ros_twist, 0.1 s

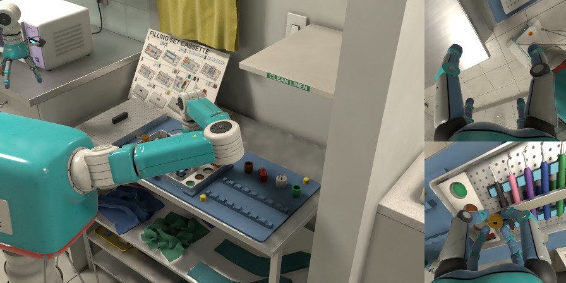R 425 -371 812, 1 0 -100, 100 8 1, 30, tips 0 -22 123, 22 0 123, 0 22 123, -22 0 123. L 410 249 1010, 0 0 -100, 0 -100 0, 126, tips 0 73 123, 73 0 123, 0 -73 123, -73 0 123. Base. Camera -861 -922 1789, 78 29 -55, 35 -94 0

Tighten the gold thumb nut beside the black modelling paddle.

right_twist: {linear: {x: 0.004, y: 0.003, z: 0.002}, angular: {x: 0.01, y: -0.01, z: 1.81}}
right_gripper: {position: 0.031}
right_thumb: {thumb_x: 0.000, thumb_y: 0.000, thumb_z: 0.000}
right_index: {index_x: 0.000, index_y: 0.000, index_z: 0.000}
right_middle: {middle_x: 0.000, middle_y: 0.000, middle_z: 0.000}
right_ring: {ring_x: 0.000, ring_y: 0.000, ring_z: 0.000}
left_twist: {linear: {x: 0.000, y: 0.000, z: 0.000}, angular: {x: 0.00, y: 0.00, z: 0.00}}
left_gripper: {position: 0.126}
left_thumb: {thumb_x: 0.000, thumb_y: 0.000, thumb_z: 0.000}
left_index: {index_x: 0.000, index_y: 0.000, index_z: 0.000}
left_middle: {middle_x: 0.000, middle_y: 0.000, middle_z: 0.000}
left_ring: {ring_x: 0.000, ring_y: 0.000, ring_z: 0.000}
cmd_vel: {linear: {x: 0.000, y: 0.000}, angular: {z: 0.00}}
